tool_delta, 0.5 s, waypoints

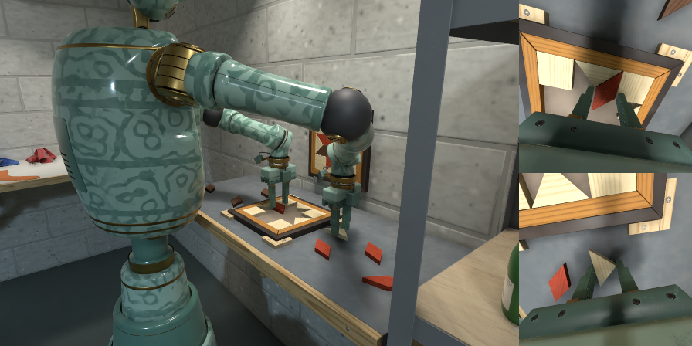R 215 388 828, 0 100 0, 76 0 64, 37. L 56 378 1015, 0 100 0, 82 0 58, 42. Base. Camera 1275, -1 26 96, 100 2 0

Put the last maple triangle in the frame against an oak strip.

R538481464500500502498 L541517479500500503511 B500500500
